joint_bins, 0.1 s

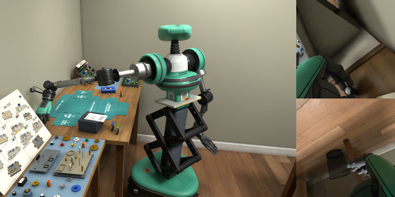R joints -22 8 0 48 0 -79 40, -200 -287 452, -95 32 -1, -20 -63 -75, 96, tips 15 -12 123, 21 106 124, 4 106 125, -13 107 122, -28 104 102. L joints 83 86 -94 48 66 -79 102, 262 825 831, 0 0 -100, 69 -72 0, 12, tips 15 -31 125, 24 -58 126, 6 -59 125, -10 -41 66, -22 -39 60. Torso joints 210. Base. Camera -964 1167 1546, 67 -62 -41, -66 -75 7

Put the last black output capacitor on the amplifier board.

128 128 128 128 128 128 128 255 128 128 128 128 128 128 128 128 128 128 128 128 128 128 128 129 129 129 129 127 127 128 0 128 129 128 128 129 128 128 128 128 128 128 128 128 128 128 128 128 128 128
